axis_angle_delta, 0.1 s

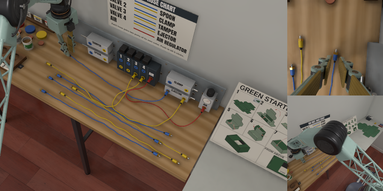R 908 269 898, 0 0 -100, 97 -23 0, 22. Base. Camera 33 -484 2098, 54 20 -82, 42 -91 5

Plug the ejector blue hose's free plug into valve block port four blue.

position: 0.0 -0.1 -1.8; rotation: -0.02 -0.08 -1.00 0.5
base: 0.0 0.0 0.0
